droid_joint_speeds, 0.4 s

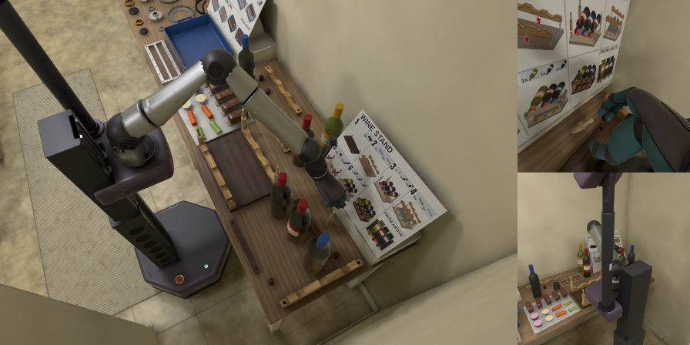R joints 9 63 -41 75 30 23 23, 587 -393 194, 2 3 -100, 36 -93 -2, 42, tips 15 18 124, 24 75 125, 6 75 125, -10 41 66, -21 39 60. Torso joints 872. Base. Camera 165 -731 1255, 20 44 -87, 90 -45 -2

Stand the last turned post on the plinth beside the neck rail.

[0.01, 0.52, -0.27, -0.43, 0.02, 0.24, 0.66, 0.57, 0.000, 0.000, 0.000, 0.000, 0.000, 0.000, 0.000, 0.000, 0.000, 0.000, 0.000, 0.000, 0.000, 0.000, 0.000, 0.002, 0.000, 0.000, 0.000]
